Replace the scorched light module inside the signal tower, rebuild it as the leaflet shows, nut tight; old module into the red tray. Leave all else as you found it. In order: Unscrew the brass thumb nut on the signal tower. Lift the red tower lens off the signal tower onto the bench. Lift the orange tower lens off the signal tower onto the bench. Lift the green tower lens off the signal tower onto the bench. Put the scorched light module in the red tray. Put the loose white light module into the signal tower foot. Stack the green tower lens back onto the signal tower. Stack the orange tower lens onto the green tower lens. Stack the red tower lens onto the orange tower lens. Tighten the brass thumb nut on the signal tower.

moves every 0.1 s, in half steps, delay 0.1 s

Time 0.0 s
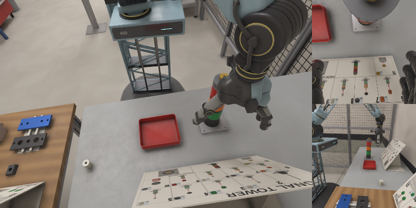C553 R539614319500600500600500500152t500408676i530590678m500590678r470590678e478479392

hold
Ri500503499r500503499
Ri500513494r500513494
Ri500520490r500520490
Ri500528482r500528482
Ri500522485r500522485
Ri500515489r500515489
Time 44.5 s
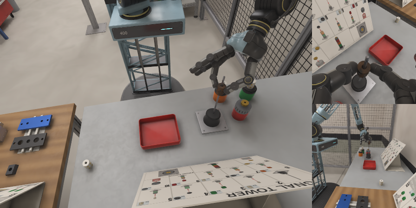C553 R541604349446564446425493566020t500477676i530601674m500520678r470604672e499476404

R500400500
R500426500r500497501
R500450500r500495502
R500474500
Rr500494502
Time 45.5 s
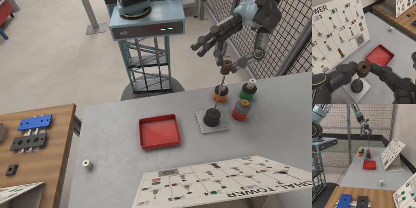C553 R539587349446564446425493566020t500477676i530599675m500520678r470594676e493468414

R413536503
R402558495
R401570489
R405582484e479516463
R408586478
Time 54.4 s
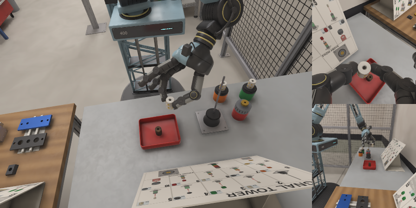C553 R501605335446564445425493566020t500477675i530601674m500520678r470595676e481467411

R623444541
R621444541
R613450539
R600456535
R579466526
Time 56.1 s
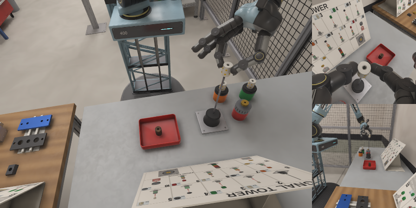C553 R541589349446564446425493566020t500477675i530601674m500520678r470595676e496468416

R500536500e510518475
R500550500
R498572500
R500594500
R500610500
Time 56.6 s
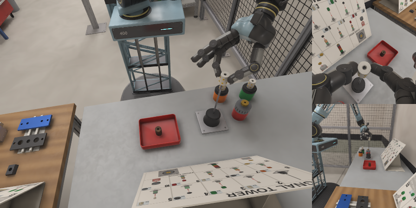C553 R541600348446564446426493566020t500477675i530601674m500520678r470595676e500473409

R500618500
R500618502
R500614500e547572444
R500598500e537564453
R500578500e529552466
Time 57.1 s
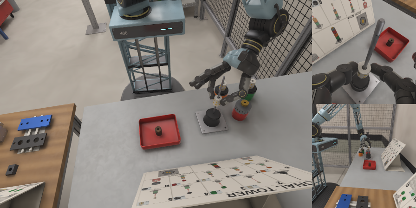C553 R541629348445564446426493566020t500477675i530601674m500521678r470595676e513490395

R500552502e521534479
R500532502e512522488
R500514500
hold
hold
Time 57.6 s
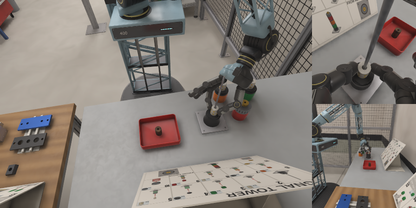C553 R541642349445564446425493566020t500477675i530601674m500521678r470595676e518499390

Rt500507498i500499500m500488496r500499500
R500498500t500502500m500496499r500499500
Rt500499500i500501500m500501500r500501500
R502496502i500501500r500501500
R514490514t500499500m500501500
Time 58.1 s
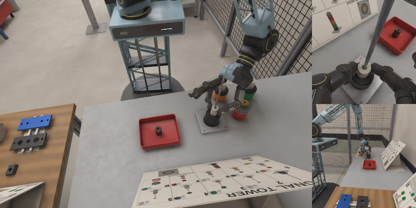C553 R541642348446564446425493566023t500476676i530601674m500522678r470595676e518498390

R530480531
R557470551t500497500m500502500
R577464566498500498500t500493500i500508495m500506500r500509495
R594464575t500490500i500516490m500510500r500517491
R603470578496500497500t500488500i500517488m500512500r500520488e553510536
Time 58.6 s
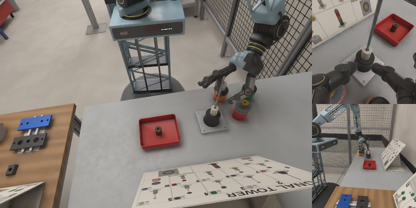C553 R553635359447564445425494566030t500472676i530604672m500526678r470599674e522496395

R612484578496500497500t500487500i500515488m500512500r500516489e562524532
R612498577497500495500t500487500i500510492m500512500r500512491e570536531
R604510574497500495500t500487500i500507494m500512500r500509492e572542531
R593516567497500495500t500487500i500504497m500512500r500506495e566544530
R571518549496500497500t500487500m500512500r500502498
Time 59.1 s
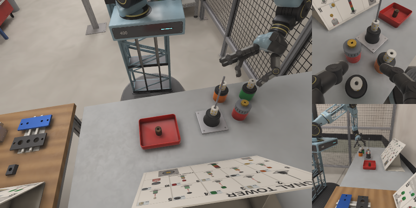C553 R581633379448564444425498566065t500455676i530624658m500544679r470622659e538502404

R548514533t500487500i500503497m500512500
R524506516t500487500i500502498m500512500r500505496
Rt500487500m500512500
Ri500502498
Rm500505499r500501499
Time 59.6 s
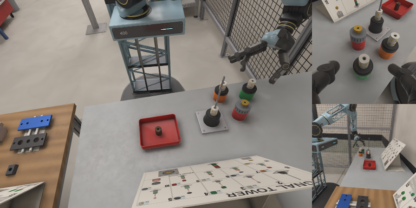C553 R590636385449564443425500566101t500437676i530623659m500561679r470624657e546508408

hold
R496510497t500508500i500502498m500497500
R491530493t500512500m500494500
R486556486t500513500m500490500
R481578479t500508500m500489500
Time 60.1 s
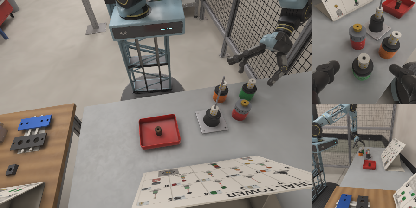C553 R589639384449564443425500566096t500442676i530622659m500560678r470625657e547510407

R479580479m500488500
R483566481t500503500m500488500e510540477
R489540490t500504500m500488500
R495518495t500507500m500488500
Rt500509500m500488500
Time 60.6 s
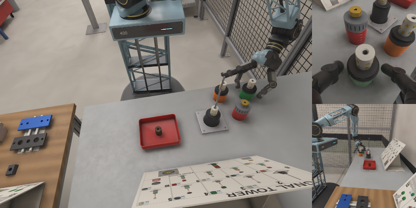C553 R585655380449564443425500566072t500448676i530622660m500543678r470625657e550520403

Rt500511500m500495500
Rt500512500m500495500
Rt500502499m500496499
Rt500504499i500501499m500488498r500497503
Rt500507498i500497503m500481495r500493506
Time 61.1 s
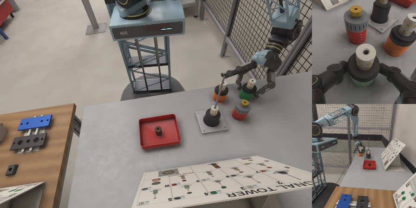C553 R585655379449564443425500566055t500458676i530622660m500536678r470625657e550520402

R498498500t500511498i500493506m500480495r500493506
R498494500t500513497i500491507m500481495r500492506
R500484500i500491506r500492506
R500472500i500493505r500492506
R494452497i500494504r500492505
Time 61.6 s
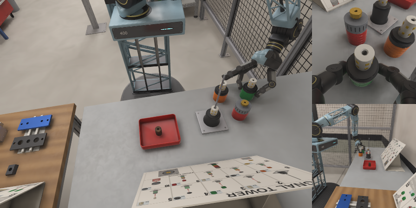C553 R585653379449564443425500566052t500458676i530611668m500533678r470614666e550519403

R485430492i500492505r500492505
R476406484t500512498i500495503r500492505
R465388477i500496502r500492505e433414504
R458378471i500497501r500493504e420408506
R452376467i500497502r500496502
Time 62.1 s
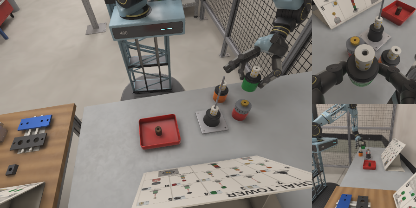C553 R578629375450564442425500566052t500458676i530603673m500533678r470601674e535499405

R450378466i500496502
R447382462i500496502r500498501
R440388457i500498501
R434392454i500498501r500498501
R425402448
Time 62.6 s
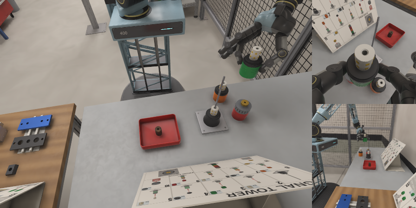C553 R566602366450565443425500566052t500458676i530599675m500533678r470598675e518481410

R418414443
R416434441
R421454446
R436476456
R452490467
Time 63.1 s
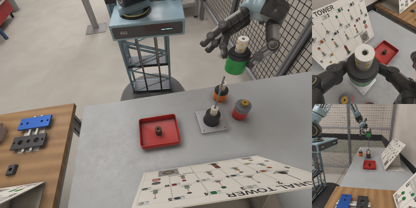C553 R546585352449564443425500566052t500458676i530598676m500533678r470598676e497467419

R471496479
hold
hold
hold
hold
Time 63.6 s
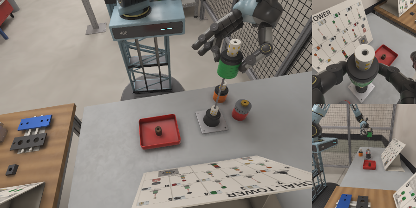C553 R541584349449564443425500566052t500458676i530598676m500533678r470598676e493465420

R496520499
R494540499e508516473
R496564499
R498570500
R500562502
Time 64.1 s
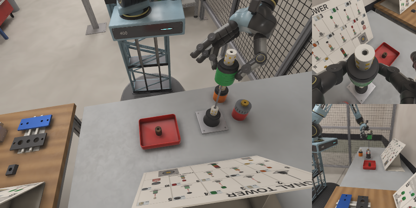C553 R540593349449564443425500566052t500458676i530598676m500533678r470598676e495468415

R500548502
R500536502
R500536502
R500538500
R498544500
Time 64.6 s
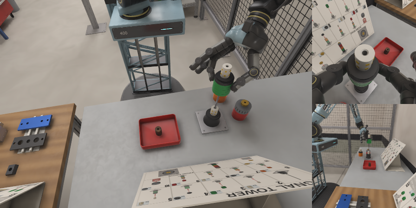C553 R540605349449564443425500566052t500458676i530598676m500533678r470598676e500474409

R498562500
R500584500
R500604500
R500612500e547570442
R500600502e540568447
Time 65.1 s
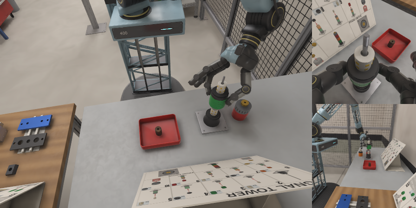C553 R540625349449564443425500567052t500458676i530598676m500533678r470598676e509484400

R500580502
R500554502
R500534500
R500516500
hold
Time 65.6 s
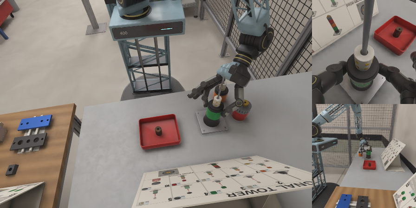C553 R540641349449564443425500566052t500458676i530598676m500533678r470598676e517497390

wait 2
Rt500506499m500490498
R500500500t500499500m500499500
Rm500501500
R500496500t500499500
R503478505t500499500m500501500
R510456516t500499500
R525440538t500495500i500502499m500505500r500502499
